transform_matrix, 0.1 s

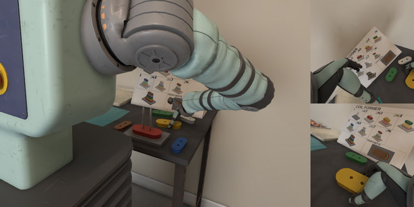R 560 -86 17, -10 49 -87, 98 19 0, 60, tips 13 3 104, 18 76 105, 4 76 105. L 558 52 313, 0 0 -100, -100 0 0, 81, tips 13 10 103, 18 -89 104, 3 -90 105. Base. Camera -226 -372 407, 85 40 -34, 44 -90 3
right matrix: -0.163 0.982 -0.095 0.560 0.850 0.188 0.492 -0.086 0.501 -0.001 -0.866 0.017; gripper: 0.060; thumb: 0.013 0.003 0.104; index: 0.018 0.076 0.105; middle: 0.004 0.076 0.105
left matrix: 0.000 -1.000 -0.002 0.558 -1.000 0.000 0.002 0.052 -0.002 0.002 -1.000 0.313; gripper: 0.081; thumb: 0.013 0.010 0.103; index: 0.018 -0.089 0.104; middle: 0.003 -0.090 0.105
base: 0.000 0.000 0.000

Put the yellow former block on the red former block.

right matrix: -0.163 0.982 -0.096 0.560 0.850 0.189 0.491 -0.086 0.501 -0.002 -0.866 0.016; gripper: 0.051; thumb: 0.013 0.008 0.104; index: 0.018 0.071 0.105; middle: 0.004 0.071 0.105
